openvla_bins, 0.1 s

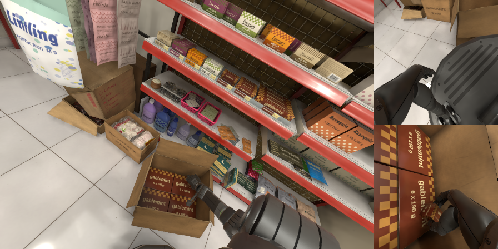R 36 420 952, 4 52 85, -59 -67 44, 39, tips 15 22 124, 23 76 125, 7 75 124, -10 40 65, -21 39 59. L -312 620 352, 0 78 62, 51 53 -67, 96, tips 15 12 123, 21 -106 124, 4 -106 125, -13 -107 122, -28 -104 102. Base. Head -48 29. Camera 1048, 34 -63 -70

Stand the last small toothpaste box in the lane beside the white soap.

128 128 128 128 128 128 104 128 134 127 128 125 127 128 126 127 128 128 128 128 128 127 128 128 128 128 128 128 255 128 128 128 128 128 128 128 128 128 128 128 128 128 128 128 128 128 128 128 128
